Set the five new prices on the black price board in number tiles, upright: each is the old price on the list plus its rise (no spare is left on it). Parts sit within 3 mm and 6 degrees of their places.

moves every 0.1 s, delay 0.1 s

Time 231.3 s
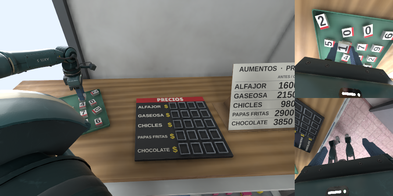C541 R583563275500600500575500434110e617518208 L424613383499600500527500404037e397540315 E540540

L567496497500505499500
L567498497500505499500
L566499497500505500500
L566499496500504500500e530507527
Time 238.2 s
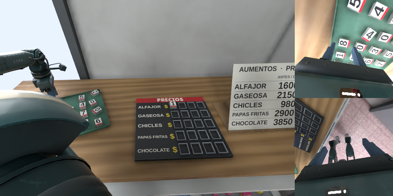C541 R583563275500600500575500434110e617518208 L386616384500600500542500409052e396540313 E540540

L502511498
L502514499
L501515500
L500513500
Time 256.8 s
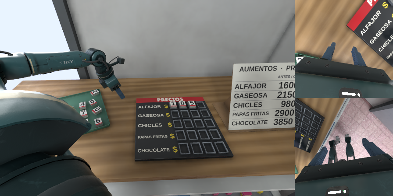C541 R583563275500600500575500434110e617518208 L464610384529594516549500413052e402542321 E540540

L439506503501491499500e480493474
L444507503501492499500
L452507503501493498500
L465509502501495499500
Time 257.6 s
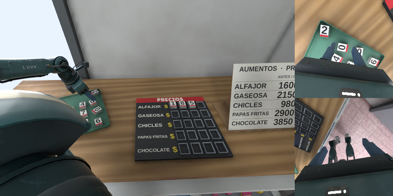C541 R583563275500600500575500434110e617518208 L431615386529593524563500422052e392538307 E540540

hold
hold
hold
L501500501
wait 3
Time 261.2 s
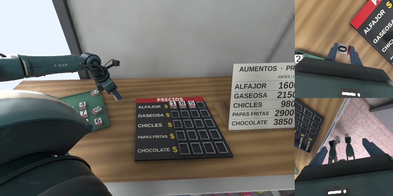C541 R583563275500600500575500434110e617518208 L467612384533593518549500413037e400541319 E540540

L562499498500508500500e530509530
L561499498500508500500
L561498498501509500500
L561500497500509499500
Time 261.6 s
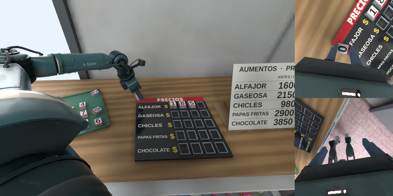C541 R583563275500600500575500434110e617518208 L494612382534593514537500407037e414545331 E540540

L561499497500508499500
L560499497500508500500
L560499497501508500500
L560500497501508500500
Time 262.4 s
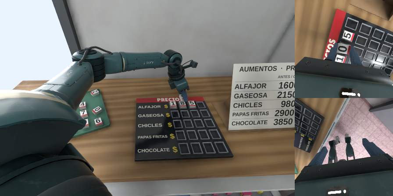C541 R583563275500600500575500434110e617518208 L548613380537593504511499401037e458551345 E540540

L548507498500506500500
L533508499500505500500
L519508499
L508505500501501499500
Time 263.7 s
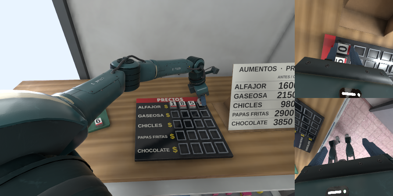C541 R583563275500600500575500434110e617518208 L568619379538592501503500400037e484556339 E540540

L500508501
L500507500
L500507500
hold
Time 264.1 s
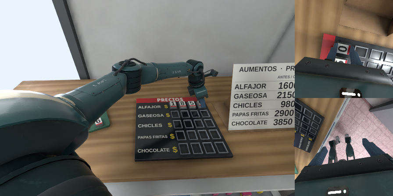C541 R583563275500600501575500434110e617518208 L568623379538593501503500400037e485558339 E540540

L500504500
hold
hold
L500502500499500501510
L500501500499500501509
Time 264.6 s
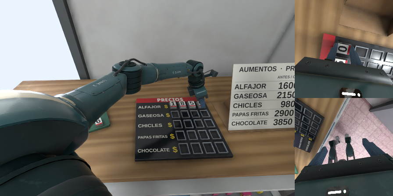C541 R583563275500600501575500434110e617518208 L568623379538593501503500400037e486558339 E540540

L500501500500500500500
L500500501
L500494500
L500489500
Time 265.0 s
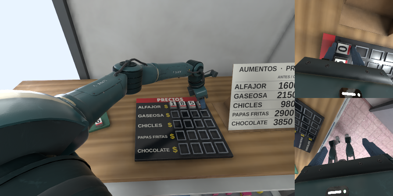C541 R583563275500600500575500434110e617518208 L568623379537593501503500400046e486558339 E540540

L500485500
L499484500
L492486501500499501500
L482490504500497501495
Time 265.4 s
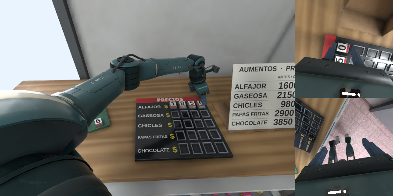C541 R583563275500600500575500434110e617518208 L568616379537593501503500400046e484555340 E540540

L466493507500495502500
L451493510499493504500
L442493512499492505500
L439494512499492505500
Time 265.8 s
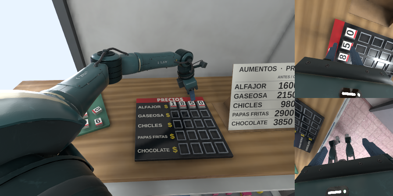C541 R583563275500600500575500434110e617518208 L551613383533594504512500401041e471552344 E540540

L437496512499491505500
L436497512498491505500
L437499511498491505500
L438500512498491505500
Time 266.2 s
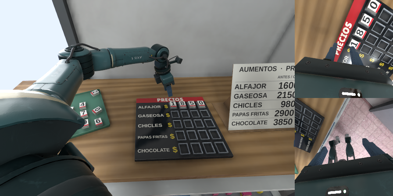C541 R583563275500600500575500434110e617518208 L523611388525597507525500403041e449549344 E540540

L437501512498491505500
L437501512498491505500
L437501511498491505500
L437500511498492505500
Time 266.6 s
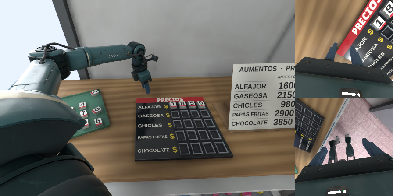C541 R583563275500600500575500434110e617518208 L495611394517598507539500408041e433547341 E540540

L437500511498492504500
L437500512498491504500
L437502512497491505500
L438503511497491505500
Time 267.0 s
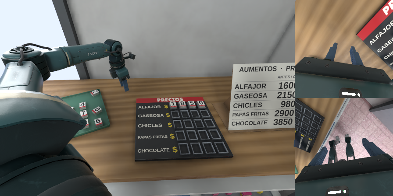C541 R583563275500600500575500434110e617518208 L468611399510599506551500414041e421546335 E540540

L437505511497491504500
L438506511497491504500
L443507509497492504500
L451508508498493504500
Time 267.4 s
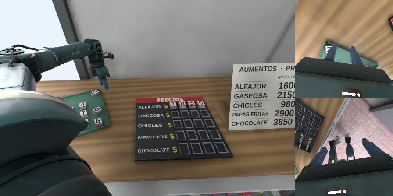C541 R583563275500600501575500434110e617518208 L440613404504600502562499421041e416546333 E540540

L465508506499495503500e503498503
L479508504499497502500e505499502
L491504503
L497502500
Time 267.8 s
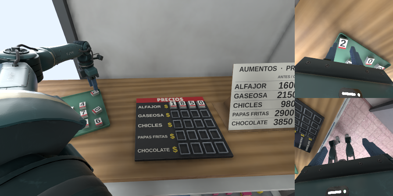C541 R583563275500600500575500434110e617518208 L427616406500600500567500426041e417546333 E540540

hold
hold
L500504500500499500500
L499510500500498500500
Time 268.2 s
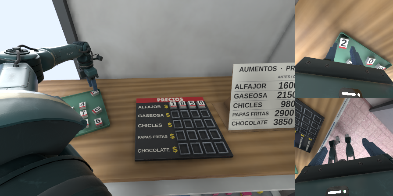C541 R583563275500600500575500434110e617518208 L427617406500600500567500426041e418546334 E540540

L499514500
L500514500
L501512499
L500510499
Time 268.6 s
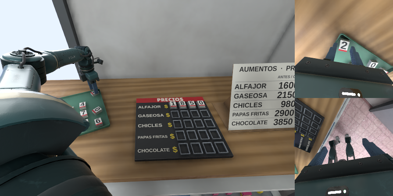C541 R583563275500600500575500434110e617518208 L426622406500600500568500427041e419548334 E540540

L500506500
L500504500
hold
hold
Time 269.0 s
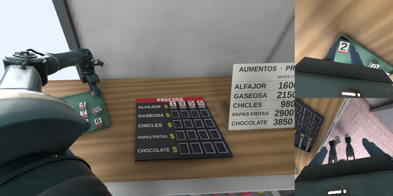C541 R583563275500600501575500434110e617518208 L426624406500600500568500427041e419549335 E540540

L500501500499500500460
L500500500
L501500500
hold
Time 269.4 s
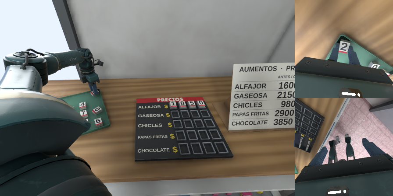C541 R583563275500600500575500434110e617518208 L426624406500600500568500427027e420549334 E540540

hold
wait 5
L499500500
hold
hold
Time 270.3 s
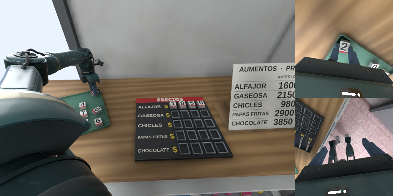C541 R583563275500600500575500434110e617518208 L426624406500600500568500427027e420549335 E540540

hold
L500495500
L500490500
L500485500
L501483499
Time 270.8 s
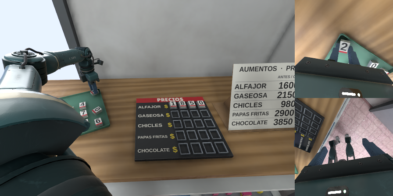C541 R583563275500600500575500434110e617518208 L426622406500600499568500427027e419548334 E540540

L507485497500499500500
L516488494500496500500
L532490487500492500500
L546490482500490499500
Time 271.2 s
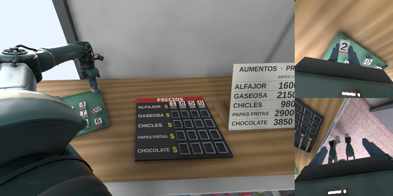C541 R583563275500600500575500434110e617518208 L430616405500600500570500429027e416546333 E540540

L554491479500488499500
L558492477500487499500
L560495476500487500500
L559498476499486500500
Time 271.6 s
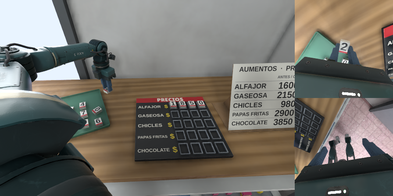C541 R583563275500600500575500434110e617518208 L452612395500600500581500442027e415545332 E540540

L559499477499486499500e518499512
L559499477499486499500
L559499476500486499500
L558499476500486500500
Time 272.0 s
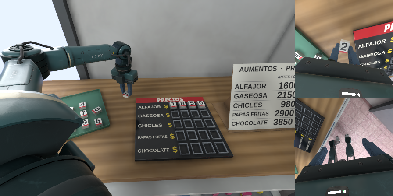C541 R583563275500600500575500434110e617518208 L478611385500600500592500460027e422545336 E540540

L558499477499487500500
L559500477499487499500
L559502476500486499500e540502512
L558504476500486500500e543500510
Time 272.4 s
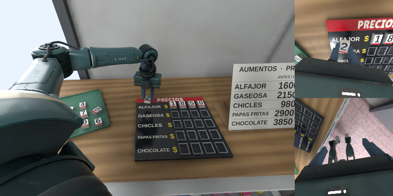C541 R583563275500600500575500434110e617518208 L504611374500600500598500479027e437547342 E540540

L553506479500488500500e543504507
L546507482500489499500e539507504
L533509487500492499500e527507501
L520509492500496499500e517505500
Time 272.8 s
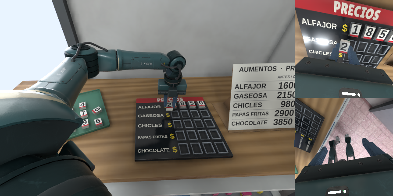C541 R583563275500600500575500434110e617518208 L527613365500600500600500498027e455548345 E540540

L509505496500498500500
hold
L500500500
hold
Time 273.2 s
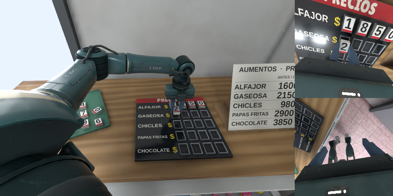C541 R583563275500600500575500434110e617518208 L532616362500600500600500502027e461550345 E540540

hold
L500503501
L499507502500499500500
L499510501
L500510500
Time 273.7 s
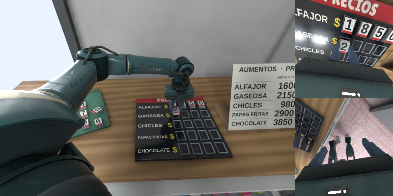C541 R583563275500600500575500434110e617518208 L532618363500600500600500503027e461550345 E540540

L500509500
L500508500
L500507500
L500506500
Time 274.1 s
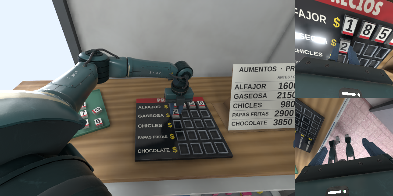C541 R583563275500600500575500434110e617518208 L532622363500600500600500503027e461552345 E540540

hold
hold
hold
L500502500500500499510
L500500500500500499509
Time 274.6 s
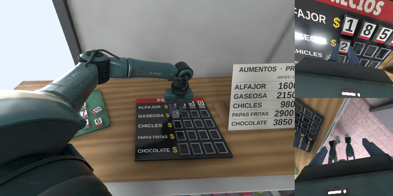C541 R583563275500600501575500434110e617518208 L532622363500600500600500503027e461552345 E540540

hold
L500498501500500500500
L500495500
L500490500
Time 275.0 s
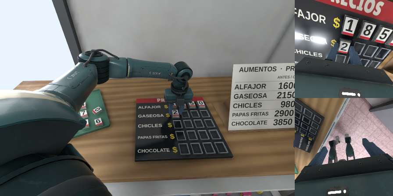C541 R583563275500600500575500434110e617518208 L532622363500600500600500503036e461552345 E540540

L500486500
L499483500
L492485501
L482489503500499500506
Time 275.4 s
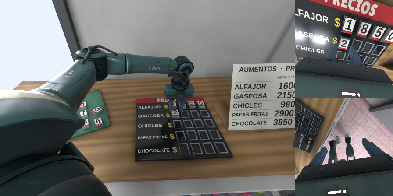C541 R583563275500600500575500434110e617518208 L531616363501600500600499503036e460550345 E540540

L466491505500497500500
L451492507500496500500
L442493508500495500500
L438494508499495500500
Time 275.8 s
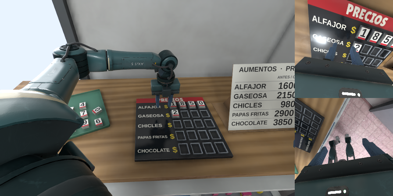C541 R583563275500600500575500434110e617518208 L515612366501600501600499508042e446548344 E540540

L437497509499495501500
L437500509500495501500
L437501509500495500500
L437501509500495500500
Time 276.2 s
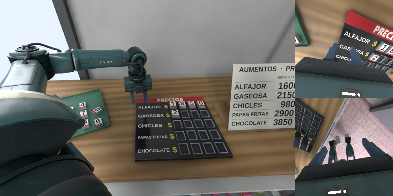C541 R583563275500600500575500434110e617518208 L487611370501600500599499516042e424546337 E540540

L437500509500495501500
L437500509500495501500
L437501509500495500500
L438502508500496500500
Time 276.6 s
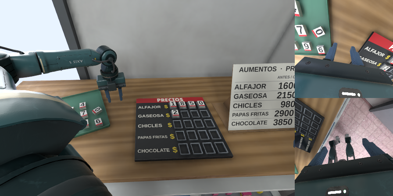C541 R583563275500600500575500434110e617518208 L459611374500600501597499523042e407543325 E540540

L437504508500495501500e480497477
L438506509500495501500e483499480
L443508508500496500500e487499484
L450508507500496500500e491498489
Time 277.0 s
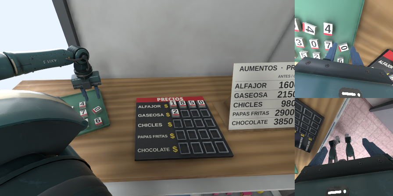C541 R583562275500600501575500434110e617517208 L432612378500600500595499530042e397540315 E540540

L464509505500497501500e495500495
L478509503500498501500
L491506502
L497502500
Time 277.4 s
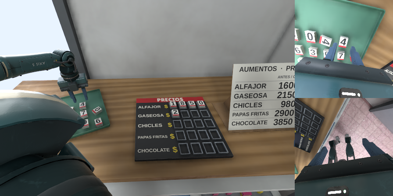C541 R583563275500600500575500434110e617518208 L418616380500600500594500534042e395541312 E540540

hold
hold
L501505500
L501510500
L501514501
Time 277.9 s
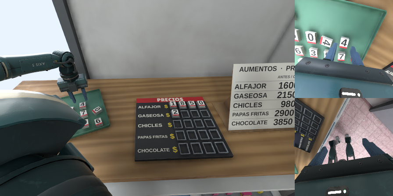C541 R583563275500600500575500434110e617518208 L418617380500600500594500534042e395541312 E540540

L501515501
L500513500
L500510500
L500507500
